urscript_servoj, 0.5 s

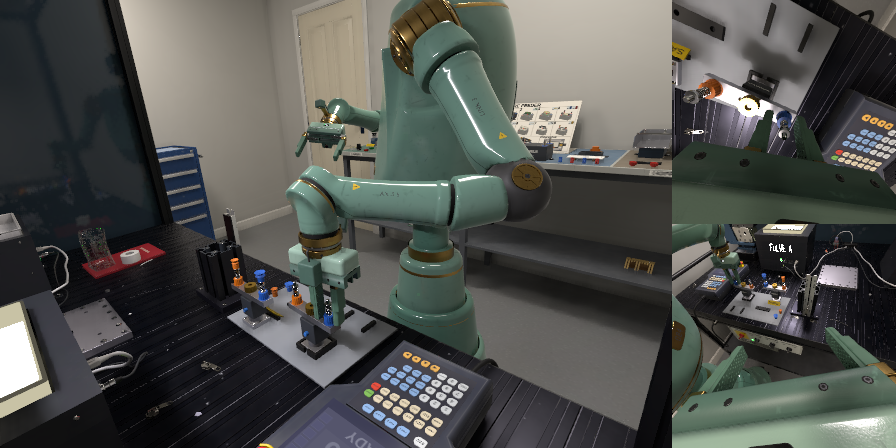R joints 9 55 -25 138 -118 60 -52, 321 -109 296, 23 82 -53, 97 -19 13, 110. L joints -28 33 22 120 79 -119 103, 219 438 103, 0 0 -100, -88 47 0, 30. Torso joints 455. Base. Camera 109 954 450, 15 -93 -33, -99 -13 -8
servoj([0.1525, 0.9579, -0.4410, 2.4015, -2.0669, 1.0406, -0.9088]) # right
rq_move(0) # right
servoj([-0.4882, 0.5822, 0.3812, 2.1029, 1.3851, -2.0754, 1.7954]) # left
rq_move(185) # left
set_torso([0.455])
set_base([0.000, 0.000, 0.0000])

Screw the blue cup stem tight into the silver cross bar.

servoj([0.1534, 0.9580, -0.4405, 2.4035, -2.0679, 1.0418, -0.9066]) # right
servoj([-0.4464, 0.4967, 0.4243, 2.1018, 1.3872, -2.1697, 2.6045]) # left
rq_move(253) # left
